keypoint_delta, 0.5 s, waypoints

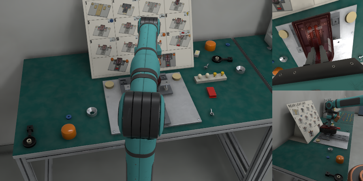R 58 895 1095, 0 100 0, 98 0 19, 16. Base. Camera 1035, 1 68 73, 100 -1 0

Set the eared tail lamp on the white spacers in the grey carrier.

R500505500515499503485499497
